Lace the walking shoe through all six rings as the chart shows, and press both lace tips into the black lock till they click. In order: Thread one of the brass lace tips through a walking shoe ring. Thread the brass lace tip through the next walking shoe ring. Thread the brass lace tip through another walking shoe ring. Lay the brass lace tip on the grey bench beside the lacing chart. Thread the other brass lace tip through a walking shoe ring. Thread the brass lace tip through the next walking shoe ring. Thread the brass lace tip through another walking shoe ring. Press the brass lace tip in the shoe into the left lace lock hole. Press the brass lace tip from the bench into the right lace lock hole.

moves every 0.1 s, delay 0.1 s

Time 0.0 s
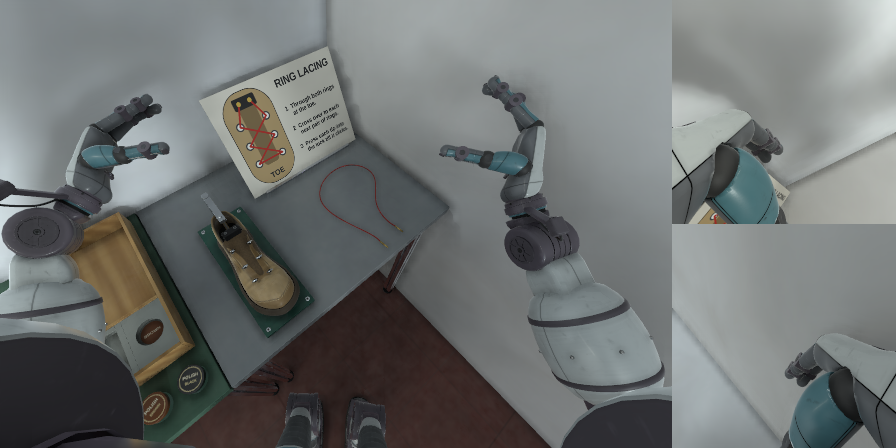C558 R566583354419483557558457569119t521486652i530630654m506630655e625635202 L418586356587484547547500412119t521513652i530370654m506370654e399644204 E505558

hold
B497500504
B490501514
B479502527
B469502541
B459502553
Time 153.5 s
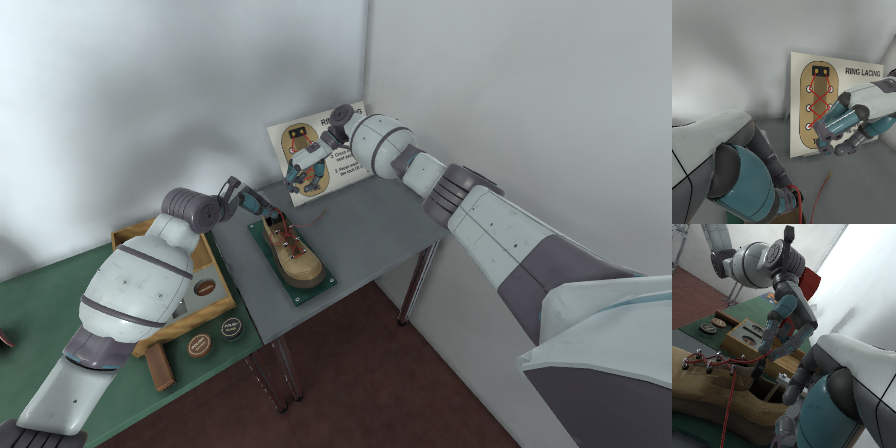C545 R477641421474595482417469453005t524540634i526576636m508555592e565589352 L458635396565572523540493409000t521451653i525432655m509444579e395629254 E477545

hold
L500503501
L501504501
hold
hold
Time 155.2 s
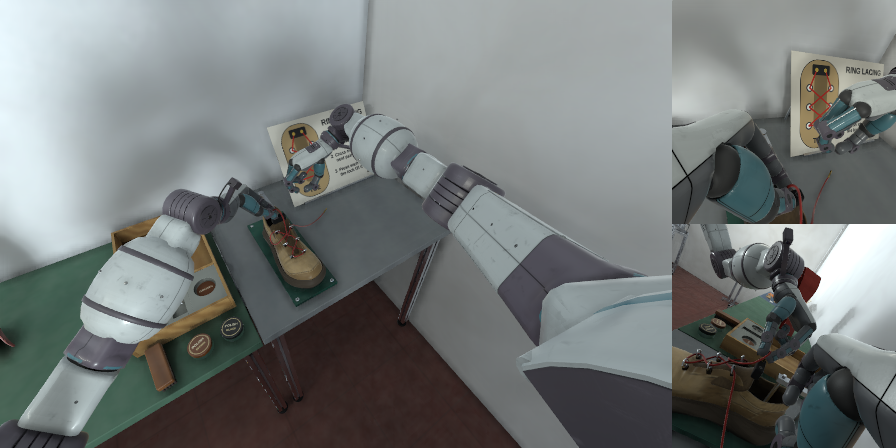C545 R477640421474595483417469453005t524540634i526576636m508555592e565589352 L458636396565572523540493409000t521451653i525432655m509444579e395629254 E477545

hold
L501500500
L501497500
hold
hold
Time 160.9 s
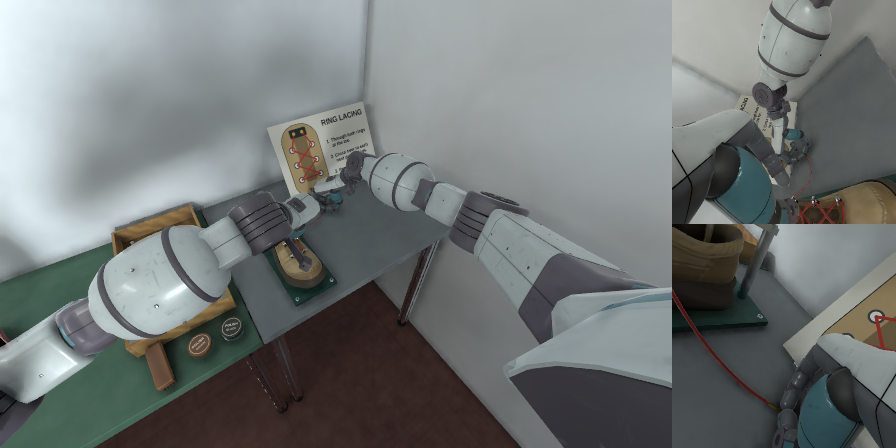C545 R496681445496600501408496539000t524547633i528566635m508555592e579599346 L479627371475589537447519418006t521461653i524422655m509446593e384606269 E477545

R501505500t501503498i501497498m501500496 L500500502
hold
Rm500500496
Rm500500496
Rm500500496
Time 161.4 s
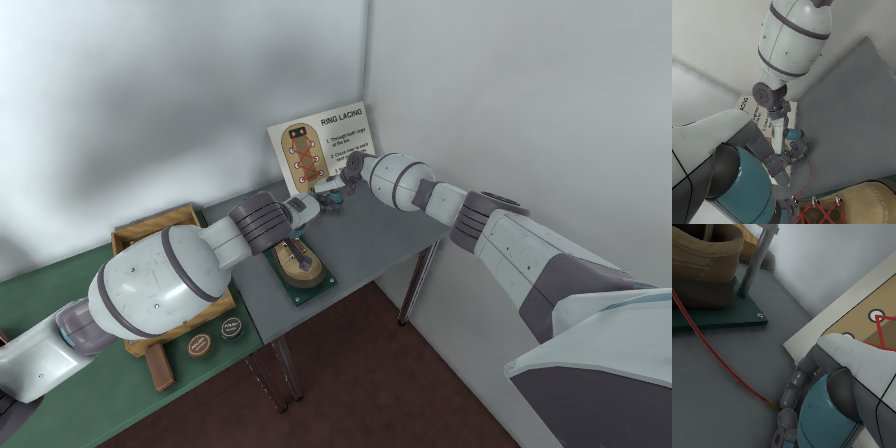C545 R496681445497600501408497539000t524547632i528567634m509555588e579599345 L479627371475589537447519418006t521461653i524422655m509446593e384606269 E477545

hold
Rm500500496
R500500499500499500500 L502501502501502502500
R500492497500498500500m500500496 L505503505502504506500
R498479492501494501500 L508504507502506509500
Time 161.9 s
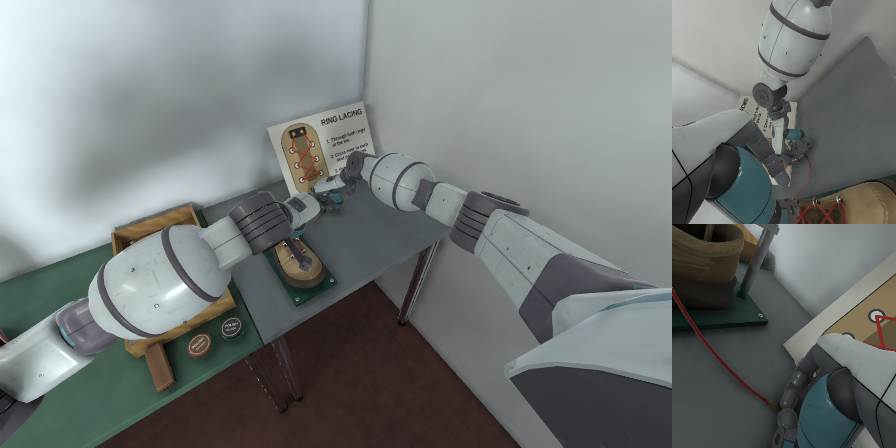C545 R496681445497600501408497539000t524547632i528567634m509555582e579599345 L480627371474589538446519418006t521461653i524422655m509446593e384606269 E477545

R497466483502487502500t500504499i500496499m500501497 L509503508502506509500
R495461473503480503500 L510504506502506509500
R494459467502477504500 L509504506503506510500
R492460465502476505500t501506498i501495498e518491498 L508504506503507510500
R491463462502476505500e515491499 L508504507503507509500
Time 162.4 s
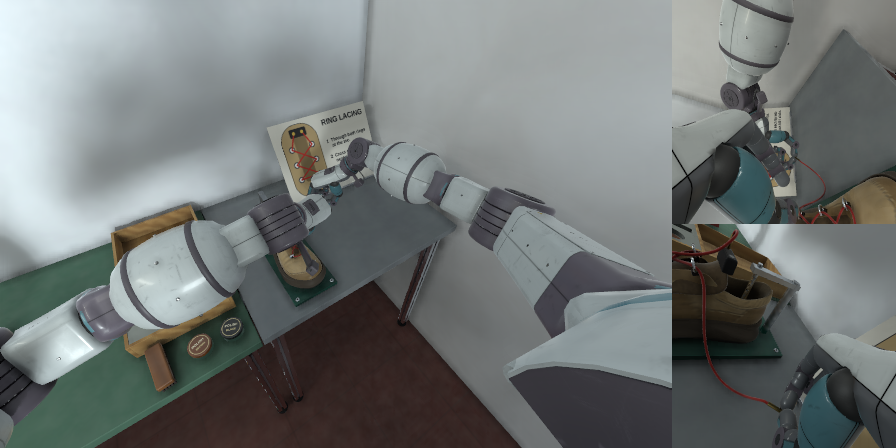C545 R494665435492600504401492514000t524547633i528566635m509556579e589595344 L483629375464582545435512425006t521461653i524422655m509446593e387603275 E477545

R491468459501475504500e513494498 L508505507502506509500
R490473455501475504500e510498498 L509506507502506509500
R489477454501476504500e508500498 L508506508502506509500
R488478455501477504500e505500498 L507503509503506508500
R488482460501479504500e500500499 L504504511502504506500
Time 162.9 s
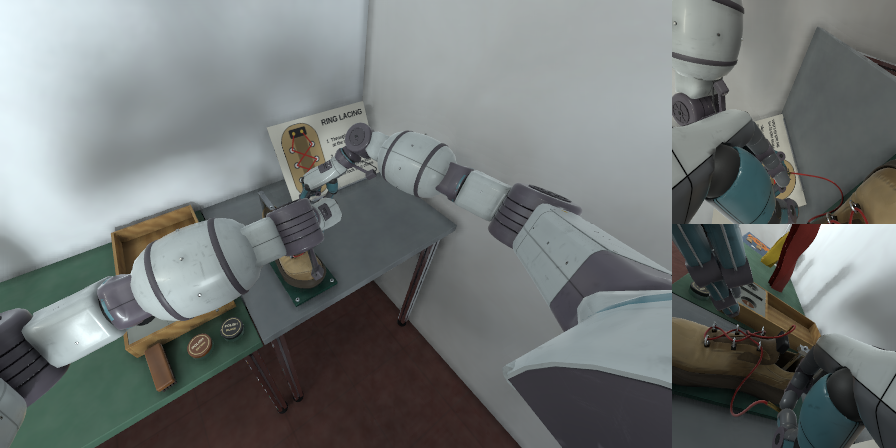C545 R488648413483598504405485471000t524548633i528566635m509556579e597593342 L488630379456573553425503434006t521461653i524422655m509446593e391600281 E477545

R488488468500482503500 L500505515
R490492479500488502500 L499503514
R494498490499494501500
L500501502
hold
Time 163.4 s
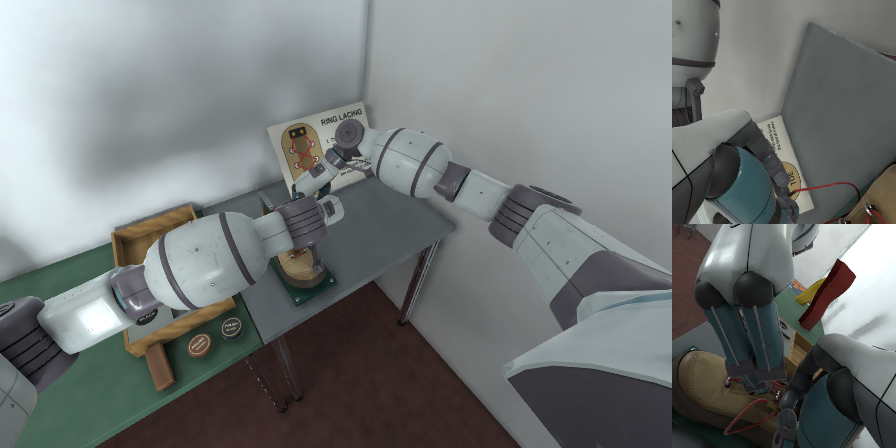C545 R483642399478598501417482447000t524548633i528566635m509556579e597593342 L488632386454570555423500436006t521461653i524422655m509446593e393598284 E477545

hold
hold
hold
R499500500 L499501499
hold
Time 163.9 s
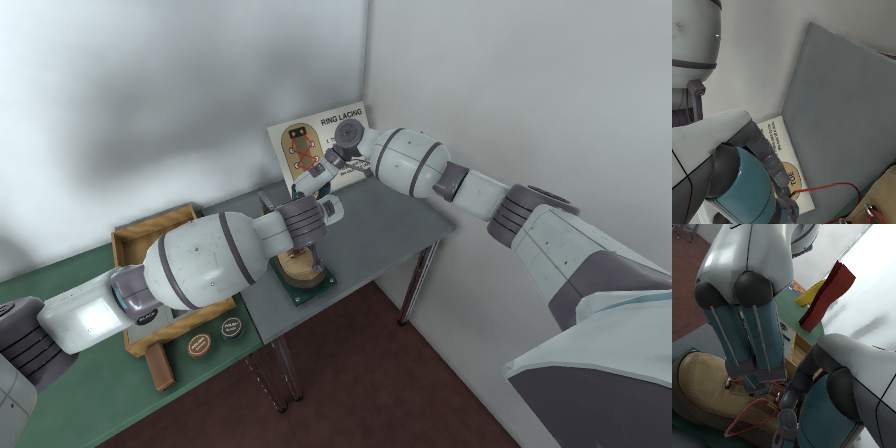C545 R483642399478597500417481447000t524548633i528566635m509556579e597593343 L488632386455570556423500436006t521461653i524422655m509446593e393598284 E477545

R499500499
hold
L500500500
hold
L499503502502503501500
L499507505505507503500
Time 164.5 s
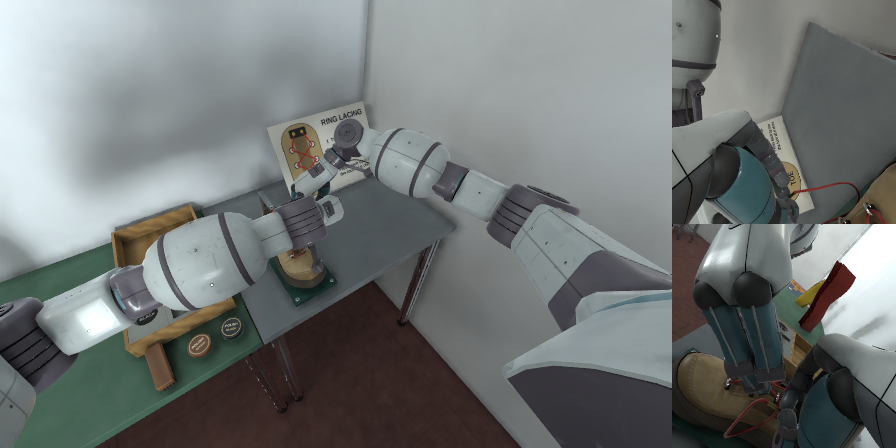C545 R482642399478597500417481447000t524548633i528566635m509556579e596593343 L488632386455569556423501437006t521461653i524422655m509446593e393598283 E477545

L498511507507509505500
L498511508507510505500
L497511508506509504500
L497508508504506502500
L498506507503504501500
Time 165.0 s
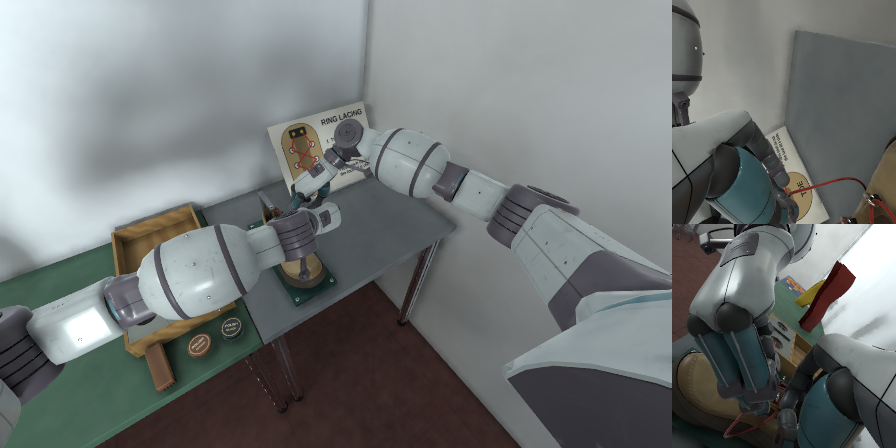C545 R482642399478597500417481447000t524548633i528566635m509556579e596593343 L487637390459559570414500449006t521461653i524422655m509446593e389599280 E477545

L498504506e499497501
L498503504
hold
L500500501
hold
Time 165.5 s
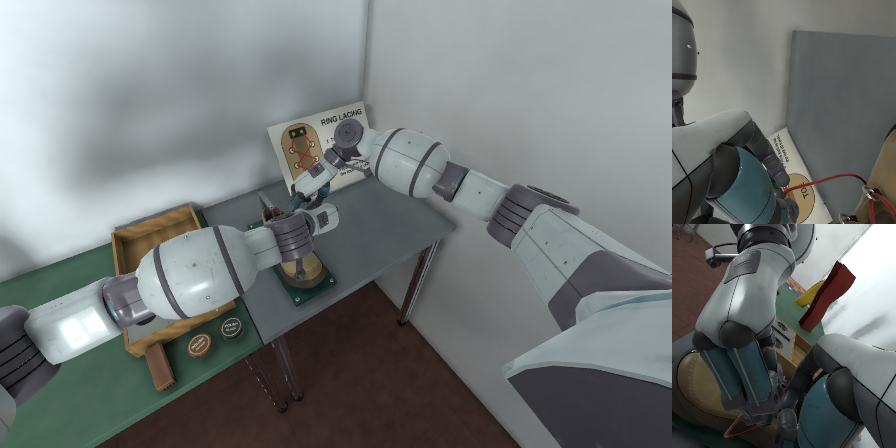C545 R482642399478597500417481447000t524548633i528566635m509556579e596593343 L486638393461558572413501451006t521461653i524422655m509446593e389598280 E477545

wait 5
Lt500499500i500501500
L500501500t500496500i500504500
hold
Lt500496500i501504500
Lt500497500i501504500
Lt500497500i501504500
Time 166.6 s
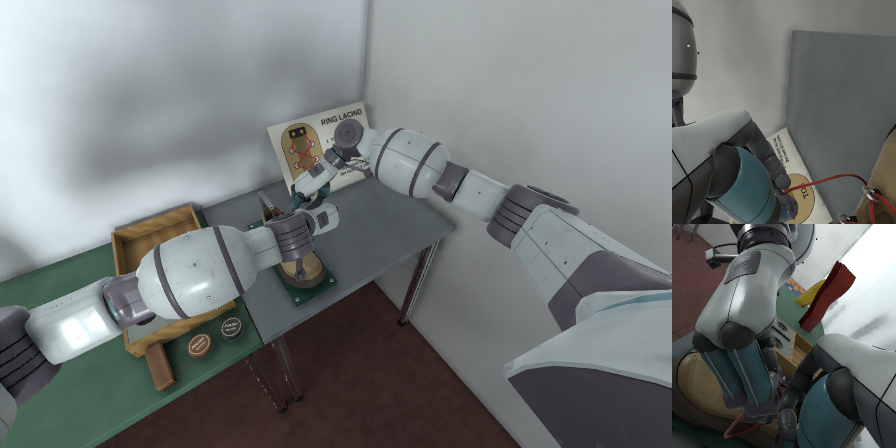C545 R482642399478597500417481447000t524548633i528566635m509556579e596593343 L486638393461558572413501451000t522457653i524427655m509446593e389598280 E477545

Lt500497500i500504500
Lt500497500i500504500
Lt499497500i500504500
Lt500501500i500501500
Lt500496499i501504499m500500499
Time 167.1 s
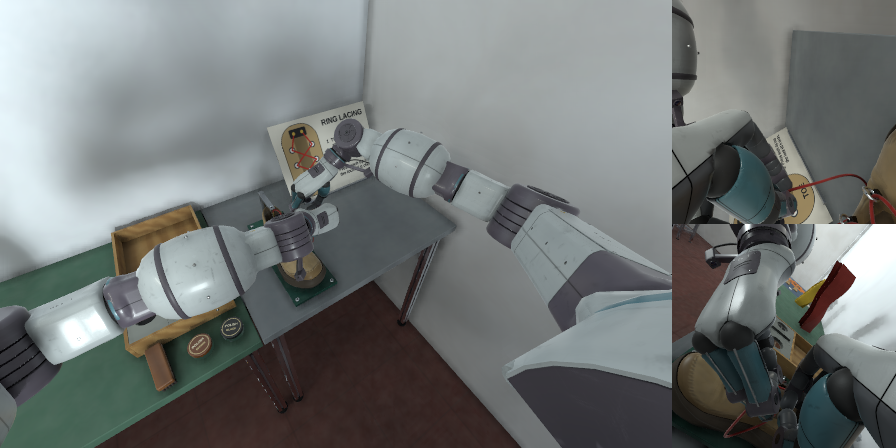C545 R482642399478597500417481447000t524548633i528566635m509556579e596593343 L486638393461558572413501451000t522454653i524431655m509446593e389598280 E477545

Lt500492498i501508498m500500496
Lt501489497i502510497
Lm500500496
Li502510496m500500496
Lm500500496
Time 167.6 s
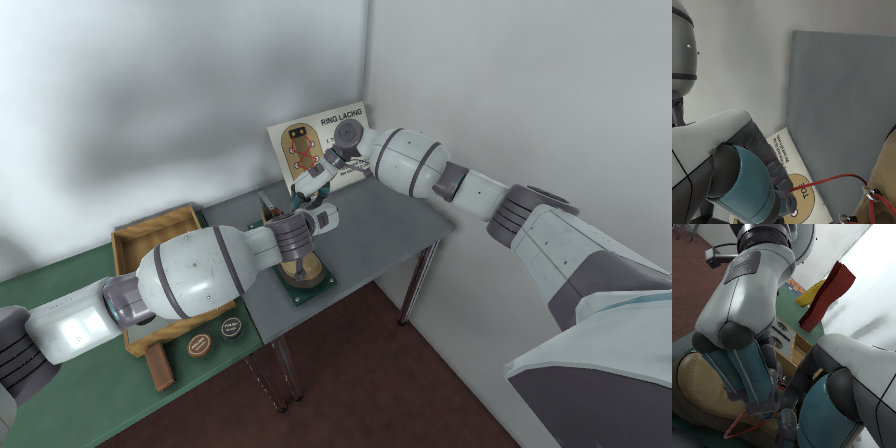C545 R482642399478597500417481447000t524548634i528566635m509556579e596593343 L486638393461558572413501451000t522453653i525433655m509446589e389598280 E477545

Lm500500496
Li501510497m500500496
hold
Rt500504498i501496498 Lm500500496
Rt500501499i500499499 L500499500
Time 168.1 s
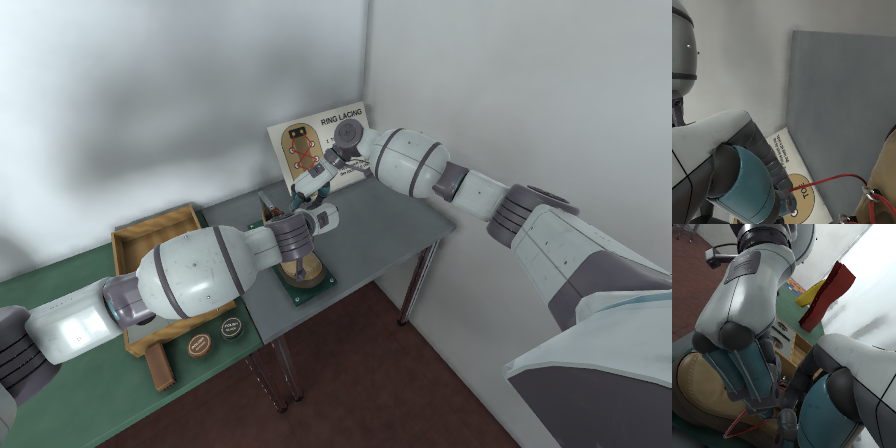C545 R482642399478597500417481447000t524548634i528566635m509556579e596593343 L486638393461558572413501451000t521453653i525433655m509446583e389598280 E477545

Rt500499500i500501500 L499499500
R499499500 L499498499m500499498
R498498500t500498500i500501500 L498499499
R497497501i500501500 L498498499
R497495502t500496500i499503500 L498498499
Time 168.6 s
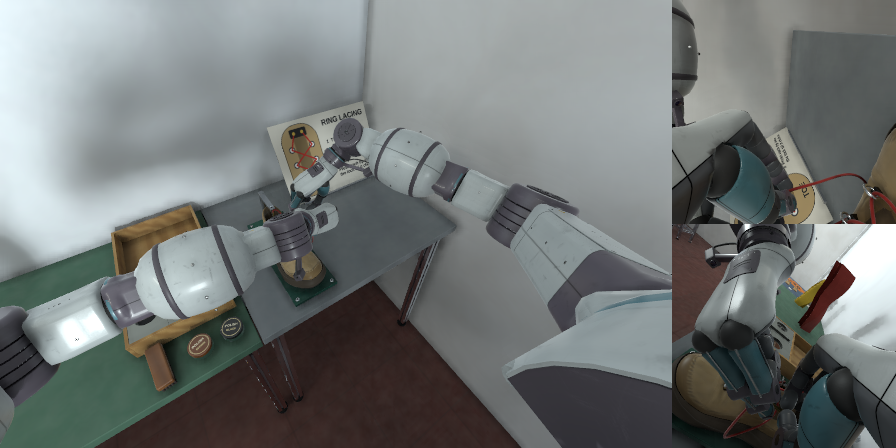C545 R482642399478597500417481447000t524546633i528567635m509556579e596593343 L486638392461558572413501451000t521453653i525433655m509445579e388598280 E477545

R496490504t500494500i499508500m500499504 L497496498499499499500
R496485507i499508500m500500507 L495494497498497496500
R499484514m500500507 L492489497496493489500
R502487521m500500508 L490487498493488481500
R504491523500503500500m500500506 L488486499491484474500
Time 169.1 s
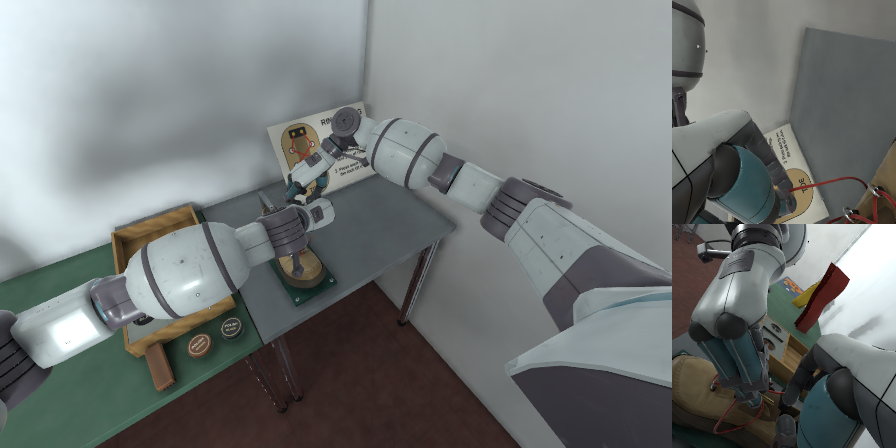C545 R481636403478597500417481447005t524540633i527576635m509555586e593591345 L483634391462565566417508445000t521453653i525433655m509445579e387598278 E477545

R504494521500506500500m500499506 L488487499490482472500
R504500514501510500500 L487490499489481471500e499516487
R502503508501514500500e516499495 L486492500490481471500
R501507503501517500500 L485494500490481471500
R501507503502518501500 L485494500490482472500
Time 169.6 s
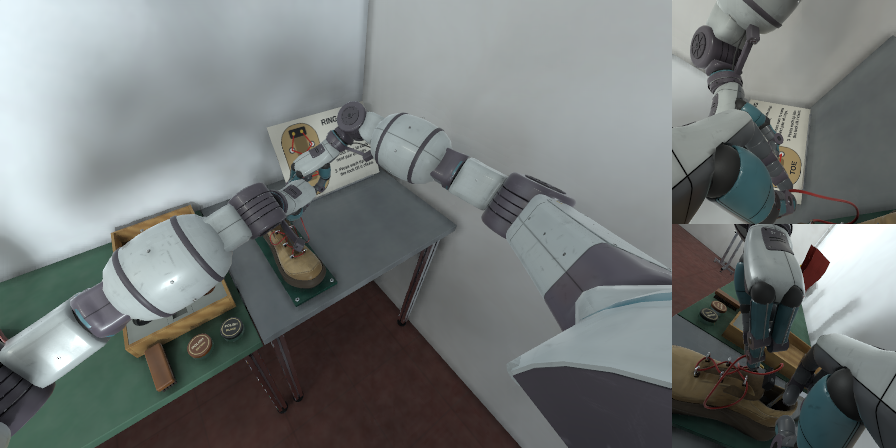C545 R482635411478598504409482462005t524540633i527576635m509554593e594589345 L477630389486590542450530419000t521453653i525433655m509445579e386606271 E477545

R501509502502518501500 L484495500490482472500
R501509502501518501500 L484497500490481472500
R500510501501518501500 L484497500490481471500
R501509502501518501500 L484497500490482471500e504518483
R501508502501517501500 L484498501490482472500
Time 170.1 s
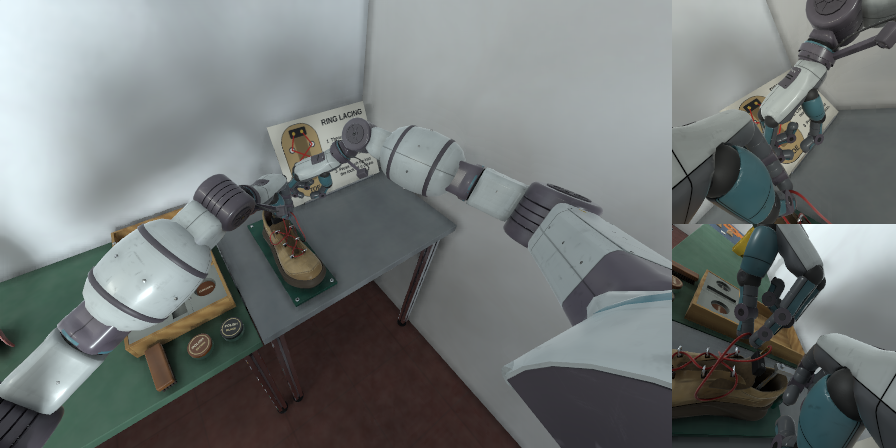C545 R483639413481597513402482492005t524540633i527576635m509554593e603591341 L471627388525593525497527404000t521453653i525433655m509445579e388616262 E477545

R501507502502515501500 L485500503490483473500
R500505501502511501500 L487503509491484475500
R500504500501507501500 L487505516492485477500
Re503497500 L489507521493487481500
L491510521494489484500
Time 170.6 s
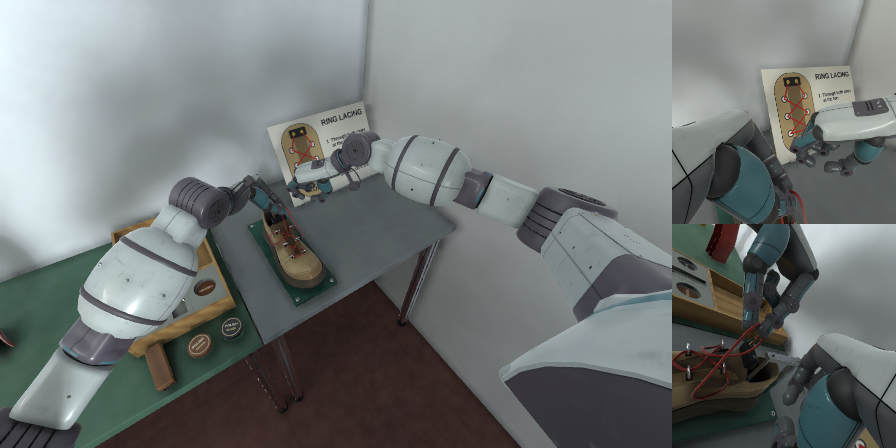C545 R483642414483597518403480513005t524540633i527576635m509554593e608591338 L465628393559578523532503405000t521453653i525433655m509445579e393625257 E477545

L493511516496493490500
L495513508498496496500
L498508503
hold
L500500500501500500500
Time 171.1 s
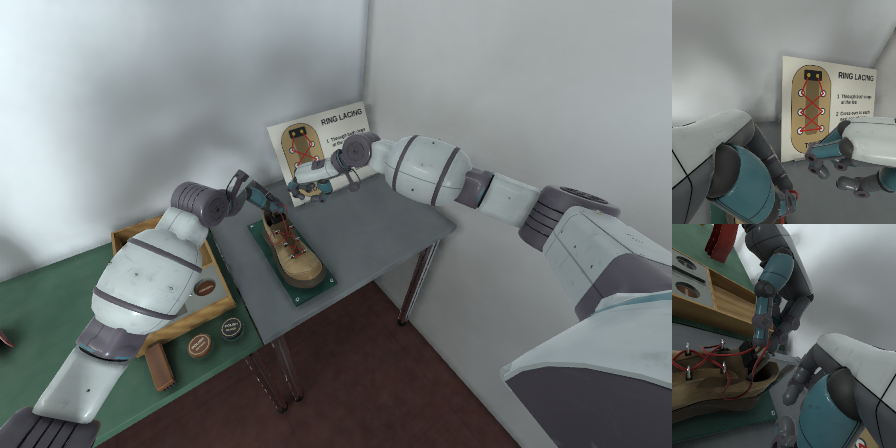C545 R483642414483597518403480512005t524540633i527576635m509554593e609590338 L462632399566571524540493409000t521453653i525433655m509445579e398628258 E477545

hold
hold
hold
hold
hold
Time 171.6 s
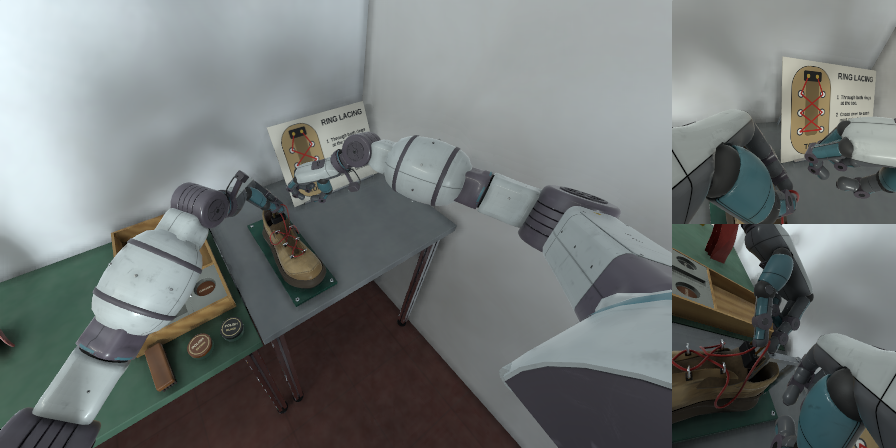C545 R483642414483597518403480512005t524540633i527576635m509554593e609590338 L462632399566571524540494409000t521453653i525433655m509445579e398629257 E477545

hold
hold
hold
hold
hold
